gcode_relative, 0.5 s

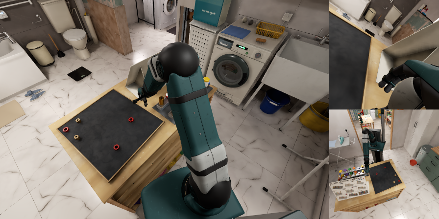R 626 83 89, 1 0 -100, 99 13 1, 44, tips 15 17 124, 24 76 125, 6 76 125. Base. Head -18 52. Camera 12 150 778, 59 -19 -79, -31 -95 0

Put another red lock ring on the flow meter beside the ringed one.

G91 G1 X-49.6 Y83.9 Z-32.4 A0.3 B-0.2 C9.5 S43.5
